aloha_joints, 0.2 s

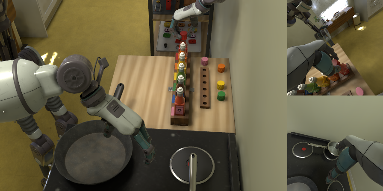R joints 100 49 -84 94 -116 71 -132, 805 -245 325, 0 0 -100, 100 0 0, 119, tips 21 -14 152, 30 130 154, 6 130 155. L joints 107 58 -113 80 122 -103 -138, 592 461 177, -1 0 -100, 92 38 -1, 20, tips 28 -37 153, 34 -79 155, 8 -76 153. Torso joints 556. Base. Camera 1191 -673 1084, -42 56 -71, 83 55 -5
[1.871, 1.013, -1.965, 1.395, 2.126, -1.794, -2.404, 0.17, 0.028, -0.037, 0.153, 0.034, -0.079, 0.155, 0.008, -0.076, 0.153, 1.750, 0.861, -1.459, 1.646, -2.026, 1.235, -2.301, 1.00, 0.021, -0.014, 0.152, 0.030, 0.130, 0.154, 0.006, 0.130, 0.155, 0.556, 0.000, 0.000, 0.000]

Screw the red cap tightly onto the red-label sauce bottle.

[1.872, 1.014, -1.966, 1.397, 2.122, -1.798, -2.409, 0.06, 0.028, -0.040, 0.152, 0.034, -0.077, 0.154, 0.008, -0.075, 0.153, 1.751, 0.860, -1.459, 1.647, -2.027, 1.236, -2.300, 1.00, 0.021, -0.014, 0.152, 0.030, 0.130, 0.154, 0.006, 0.130, 0.155, 0.556, 0.000, 0.000, 0.000]
